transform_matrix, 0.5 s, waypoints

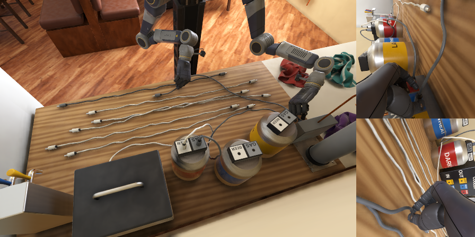R 307 -188 30, 0 -48 -88, 100 -1 0, 0, tips 15 37 125, 16 53 126, 6 45 63, -10 43 56, -22 42 51. L 665 275 56, 73 -2 -69, 2 100 0, 12, tips 15 -27 124, 15 -66 125, 7 -44 74, -10 -40 66, -21 -39 59. Base. Camera 908 -370 736, -50 15 -85, 29 96 0
right matrix: 0.008 1.000 -0.004 0.307 0.879 -0.009 -0.477 -0.188 -0.477 0.000 -0.879 0.030; gripper: 0.000; thumb: 0.015 0.037 0.125; index: 0.016 0.053 0.126; middle: 0.006 0.045 0.063; ring: -0.010 0.043 0.056; little: -0.022 0.042 0.051
left matrix: -0.688 0.019 0.725 0.665 0.010 1.000 -0.016 0.275 -0.726 -0.004 -0.688 0.056; gripper: 0.012; thumb: 0.015 -0.027 0.124; index: 0.015 -0.066 0.125; middle: 0.007 -0.044 0.074; ring: -0.010 -0.040 0.066; little: -0.021 -0.039 0.059
base: 0.000 0.000 0.000

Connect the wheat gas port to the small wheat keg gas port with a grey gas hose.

right matrix: 0.008 1.000 -0.003 0.307 0.880 -0.008 -0.475 -0.173 -0.475 0.001 -0.880 0.014; thumb: 0.017 0.058 0.117; index: 0.020 0.032 0.117; middle: 0.006 0.044 0.063; little: -0.021 0.041 0.051
left matrix: -0.689 0.019 0.725 0.665 0.010 1.000 -0.017 0.275 -0.725 -0.004 -0.689 0.056; middle: 0.006 -0.044 0.074; ring: -0.010 -0.041 0.065
